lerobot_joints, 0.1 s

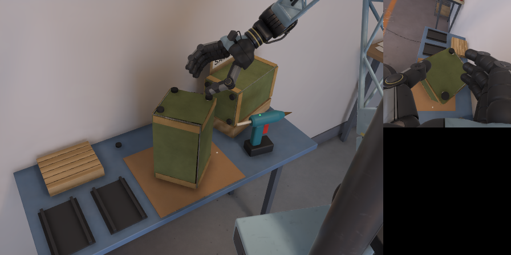R joints 11 28 12 110 54 69 -62, 630 210 409, -16 81 -56, 90 36 27, 68, tips 0 -47 176, 30 45 178, 0 45 178, -30 44 178. Torso joints 572. Base. Camera -243 426 986, 74 -16 -65, -19 -98 3
{"j1.pos": 10.9, "j2.pos": 27.6, "j3.pos": 12.0, "j4.pos": 109.6, "j5.pos": 53.6, "j6.pos": 69.2, "j7.pos": -61.5, "grip.pos": 45, "thumb_x.pos": 0.0, "thumb_y.pos": -46.6, "thumb_z.pos": 175.9, "index_x.pos": 30.3, "index_y.pos": 44.6, "index_z.pos": 178.4, "middle_x.pos": 0.0, "middle_y.pos": 44.8, "middle_z.pos": 178.1, "ring_x.pos": -30.3, "ring_y.pos": 44.4, "ring_z.pos": 178.0, "t1.pos": 571.6, "forward.pos": 0.0, "left.pos": 0.0, "turn_left.pos": 0.0}

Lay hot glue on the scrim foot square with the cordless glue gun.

{"j1.pos": 19.2, "j2.pos": 29.1, "j3.pos": 11.5, "j4.pos": 119.0, "j5.pos": 65.5, "j6.pos": 69.6, "j7.pos": -71.0, "grip.pos": 45, "thumb_x.pos": 0.0, "thumb_y.pos": -47.1, "thumb_z.pos": 176.0, "index_x.pos": 30.3, "index_y.pos": 44.4, "index_z.pos": 178.4, "middle_x.pos": 0.0, "middle_y.pos": 44.5, "middle_z.pos": 178.1, "ring_x.pos": -30.3, "ring_y.pos": 44.7, "ring_z.pos": 178.0, "t1.pos": 571.6, "forward.pos": -0.1, "left.pos": 0.0, "turn_left.pos": 0.0}
